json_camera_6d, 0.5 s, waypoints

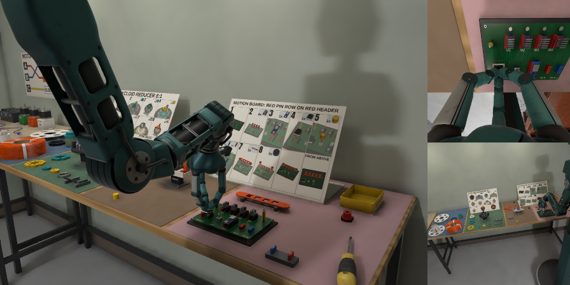R -17 156 883, 2 97 24, 37 22 -90, 0, tips 0 -8 153, 7 4 153, -7 4 152. Base. Camera 414, -2 -97 -24
{"arm": {"position": [-0.017, 0.156, 0.883], "rotation": [0.927, -0.107, 0.359, 0.375, 0.218, -0.901], "gripper": 0.000, "thumb": [0.000, -0.008, 0.153], "index": [0.007, 0.004, 0.153], "middle": [-0.007, 0.004, 0.152]}, "base": [0.000, 0.000, 0.000]}

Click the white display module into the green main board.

{"arm": {"position": [-0.018, 0.164, 0.884], "rotation": [0.927, -0.107, 0.360, 0.375, 0.218, -0.901], "gripper": 0.001, "thumb": [0.000, -0.004, 0.151], "index": [0.002, 0.001, 0.150], "middle": [-0.002, 0.002, 0.150]}, "base": [0.000, 0.000, 0.000]}
